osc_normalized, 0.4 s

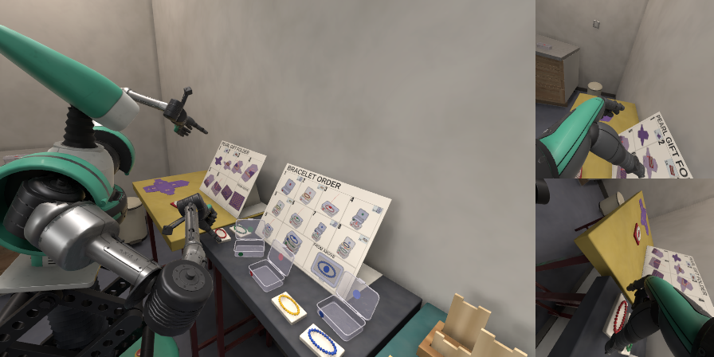R 397 68 34, 54 9 -84, -17 98 0, 69, tips 15 -11 124, 15 104 124, 6 43 74, -10 40 66, -22 39 60. L 393 413 354, 71 41 -58, 50 -86 0, 96, tips 15 12 123, 21 -106 124, 4 -106 125, -13 -107 122, -28 -104 102. Base. Camera 293 -753 521, 34 88 -32, 94 -35 3

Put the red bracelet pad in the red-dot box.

[0.031, 0.009, -0.125, -0.004, 0.003, 0.012, -0.04, 0.000, 0.060, 0.003, -0.001, -0.074, 0.004, 0.000, 0.000, 0.000, 0.000, 0.000, 0.000, 0.000, 0.000, 0.000, 0.000, 0.000, 0.000, 0.000, 0.000, 0.000, -1.00, 0.000, 0.000, 0.000, 0.000, 0.000, 0.000, 0.000, 0.000, 0.000, 0.000, 0.000, 0.000, 0.000, 0.000, 0.000, 0.000, 0.000, 0.000]
